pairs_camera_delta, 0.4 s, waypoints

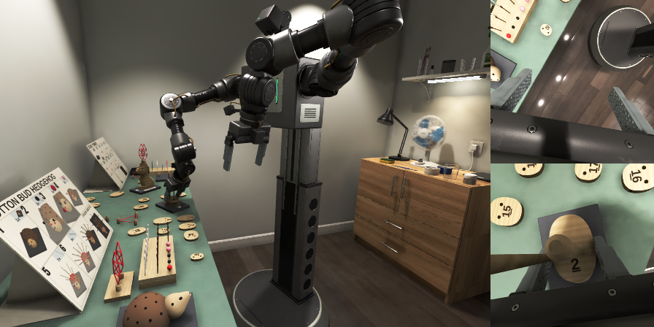R -354 162 1221, -43 74 51, 64 -15 76, 57. L -5 -1 725, -17 90 41, 79 -12 60, 104. Base. Camera 480, 2 -98 -22

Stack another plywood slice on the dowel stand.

R: position x=+0 y=+13 z=+2 rotation rx=-0.4 ry=-0.2 rz=+0.0 grip=-10 | L: position x=+0 y=+0 z=+0 | base forward=+0 left=+0 turn_left=+0.0
